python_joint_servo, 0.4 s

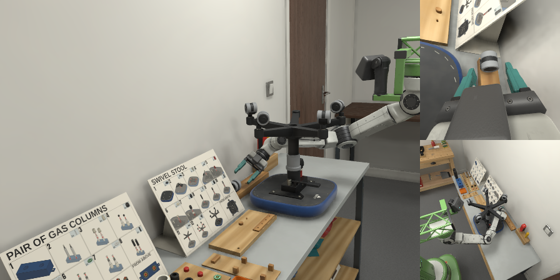R joints 20 55 -72 76 76 -42 -70, 998 290 110, 34 79 -51, 83 1 56, 68. Torso joints 402. Base. Camera 181 1740 729, 55 -80 -25, -83 -55 -6
arm.servo_j([0.349, 0.961, -1.249, 1.324, 1.335, -0.725, -1.221])
arm.gripper.move(0.068)
torso.move(0.402)
base.move(0.000, 0.000, 0.000)

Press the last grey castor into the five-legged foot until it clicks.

arm.servo_j([0.251, 0.969, -1.220, 1.185, 1.387, -0.682, -1.302])
